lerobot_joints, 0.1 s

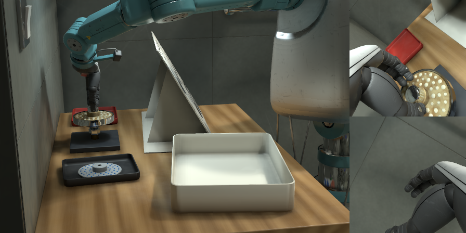R joints -15 28 -26 130 -45 -58 79, 401 -229 50, 54 1 -84, 78 -38 50, 70, tips 15 4 125, 21 89 125, 4 90 125. L joints 120 91 -134 83 127 -46 -62, 414 539 111, 0 0 -100, -83 56 0, 43, tips 15 -18 124, 21 -76 125, 4 -76 125. Torso joints 333. Base. Camera -837 1308 465, 74 -62 -26, -65 -76 -2
{"right_j1.pos": -15.2, "right_j2.pos": 28.0, "right_j3.pos": -26.4, "right_j4.pos": 130.0, "right_j5.pos": -45.0, "right_j6.pos": -57.9, "right_j7.pos": 79.0, "right_grip.pos": 73, "right_thumb_x.pos": 15.2, "right_thumb_y.pos": 4.4, "right_thumb_z.pos": 124.6, "right_index_x.pos": 21.1, "right_index_y.pos": 88.9, "right_index_z.pos": 125.0, "right_middle_x.pos": 4.1, "right_middle_y.pos": 89.5, "right_middle_z.pos": 125.3, "left_j1.pos": 120.0, "left_j2.pos": 90.9, "left_j3.pos": -134.0, "left_j4.pos": 82.7, "left_j5.pos": 126.6, "left_j6.pos": -46.4, "left_j7.pos": -61.5, "left_grip.pos": 45, "left_thumb_x.pos": 15.1, "left_thumb_y.pos": -18.1, "left_thumb_z.pos": 124.1, "left_index_x.pos": 21.1, "left_index_y.pos": -75.7, "left_index_z.pos": 125.3, "left_middle_x.pos": 4.1, "left_middle_y.pos": -76.1, "left_middle_z.pos": 125.0, "t1.pos": 333.1, "forward.pos": 0.0, "left.pos": 0.0, "turn_left.pos": 0.0}

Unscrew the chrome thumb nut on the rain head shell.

{"right_j1.pos": -15.1, "right_j2.pos": 28.0, "right_j3.pos": -26.4, "right_j4.pos": 130.0, "right_j5.pos": -44.9, "right_j6.pos": -57.9, "right_j7.pos": 79.0, "right_grip.pos": 73, "right_thumb_x.pos": 15.3, "right_thumb_y.pos": 4.3, "right_thumb_z.pos": 123.9, "right_index_x.pos": 21.1, "right_index_y.pos": 89.0, "right_index_z.pos": 125.0, "right_middle_x.pos": 4.1, "right_middle_y.pos": 89.7, "right_middle_z.pos": 125.3, "left_j1.pos": 119.5, "left_j2.pos": 91.2, "left_j3.pos": -134.2, "left_j4.pos": 82.7, "left_j5.pos": 127.0, "left_j6.pos": -46.0, "left_j7.pos": -62.2, "left_grip.pos": 27, "left_thumb_x.pos": 15.1, "left_thumb_y.pos": -27.7, "left_thumb_z.pos": 124.1, "left_index_x.pos": 21.1, "left_index_y.pos": -65.5, "left_index_z.pos": 125.3, "left_middle_x.pos": 4.1, "left_middle_y.pos": -66.5, "left_middle_z.pos": 125.0, "t1.pos": 333.1, "forward.pos": 0.0, "left.pos": 0.0, "turn_left.pos": 0.0}
